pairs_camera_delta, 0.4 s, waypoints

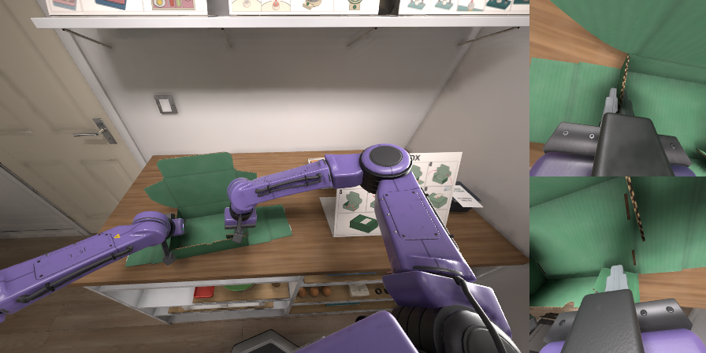R -93 201 615, -16 74 65, 97 0 24, 0. L -313 192 649, -9 28 96, 98 -12 13, 7. Base. Head -18 43. Camera 609, 0 -73 -68

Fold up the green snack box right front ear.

R: position x=-10 y=+9 z=-8 rotation rx=+0.0 ry=-0.1 rz=+0.2 | L: position x=-2 y=+6 z=+6 rotation rx=+0.7 ry=+0.1 rz=+0.3 grip=-7 | base forward=+0 left=+0 turn_left=+0.0
